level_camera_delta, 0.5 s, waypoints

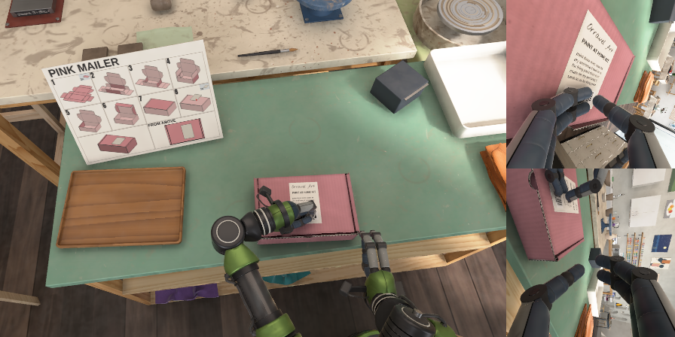R 236 814 211, -3 26 97, -1 -97 26, 15, tips 0 -17 145, 12 15 146, -12 15 147. L 113 875 296, 64 71 29, 65 -71 29, 2, tips 0 11 145, 12 -7 146, -12 -8 146. Base. Camera 1828, -3 90 44, 100 3 0

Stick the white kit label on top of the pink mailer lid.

R500500501500500500501t500499500i500500500m500500500 L448452485500500499551t500522500i500472500m500474500 B500500500
